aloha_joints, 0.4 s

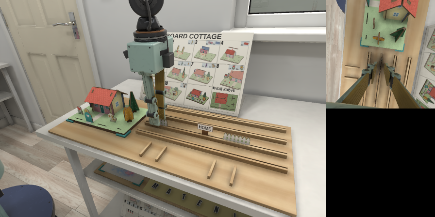R joints 62 43 106 0 31 -152, 389 -668 54, 0 0 -100, 100 0 0, 28. Torso joints 18. Base. Camera -94 -961 382, 77 43 -47, 46 -89 -6
[1.079, 0.750, 1.846, 0.002, 0.545, -2.649, 0.16, 0.018, 0.000, 0.000, 0.000]

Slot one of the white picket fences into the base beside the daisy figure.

[1.079, 0.755, 1.850, 0.002, 0.532, -2.649, 0.16, 0.018, 0.000, 0.000, 0.000]
